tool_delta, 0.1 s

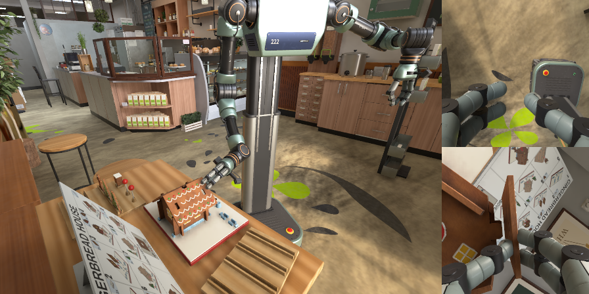R -59 406 592, -54 5 -84, 51 -78 -37, 0, tips 0 -9 145, 12 8 147, -12 8 146. L 719 214 881, 0 100 0, -96 0 -26, 17, tips 0 18 146, 12 -17 147, -12 -17 146. Base. Camera 546, -1 42 91, 100 2 0

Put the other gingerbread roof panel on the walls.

R499494500498499500499t500519490i500484492m500484492 L500500500500500500501t500501500i500500500m500500500 B500500500
